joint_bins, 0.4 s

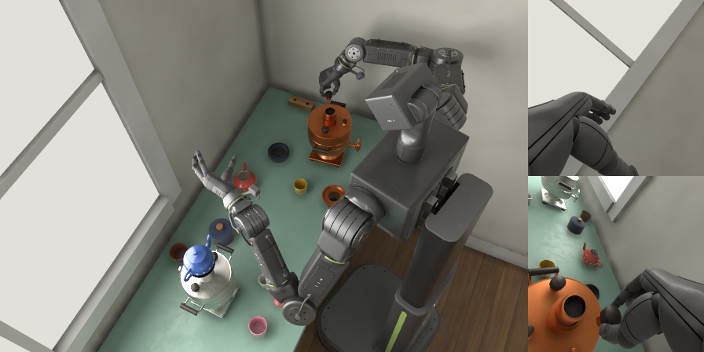R joints 44 62 -51 91 93 -56 -39, 524 -301 314, -1 1 -100, 59 81 0, 12, tips 13 21 104, 13 55 105, 5 37 53, -8 34 48, -18 34 43. L joints 0 29 28 144 46 -46 81, 454 277 639, 68 -73 1, -70 -65 -30, 81, tips 13 10 103, 18 -89 104, 3 -90 105, -11 -90 102, -24 -88 86. Torso joints 922. Base. Camera -231 704 1748, 41 -35 -84, -74 -66 -9

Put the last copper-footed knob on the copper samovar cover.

111 124 128 116 131 144 112 0 128 128 128 128 128 128 128 128 128 128 128 128 128 128 128 128 128 128 128 128 128 128 255 128 128 128 128 128 128 128 128 128 128 128 128 128 128 128 128 128 128 128
